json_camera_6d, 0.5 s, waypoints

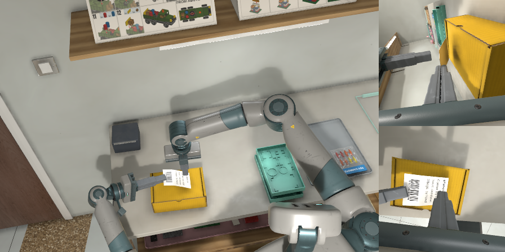R -16 177 1593, 6 59 80, 99 -13 1, 0. L -105 207 1605, 90 -22 37, -14 67 73, 0. Base. Camera 1473, -7 -66 -75
{"right": {"position": [-0.016, 0.177, 1.593], "rotation": [-0.109, -0.796, 0.595, 0.992, -0.125, 0.014], "gripper": 0.000}, "left": {"position": [-0.105, 0.207, 1.605], "rotation": [0.406, 0.712, -0.574, -0.138, 0.668, 0.731], "gripper": 0.000}, "base": [0.000, 0.000, 0.000]}

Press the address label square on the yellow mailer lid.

{"right": {"position": [-0.016, 0.192, 1.612], "rotation": [-0.109, -0.796, 0.595, 0.992, -0.125, 0.014], "gripper": 0.000}, "left": {"position": [-0.110, 0.229, 1.632], "rotation": [0.405, 0.712, -0.574, -0.138, 0.668, 0.731], "gripper": 0.000}, "base": [0.000, 0.000, 0.000]}
